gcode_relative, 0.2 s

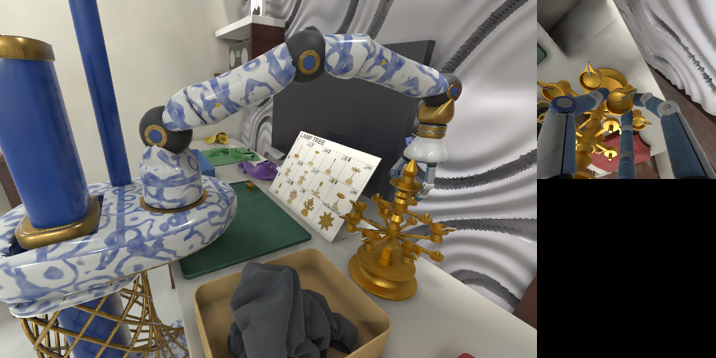R 619 -279 992, 1 -4 -100, 45 -89 4, 29, tips 0 -36 147, 14 8 148, -13 8 148. Base. Camera -2 -592 1255, 45 80 -39, 88 -48 4

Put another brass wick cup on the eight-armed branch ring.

G91 G1 X3.3 Y-19.3 Z-13.0 A1.4 B0.5 C-2.9 S14.3
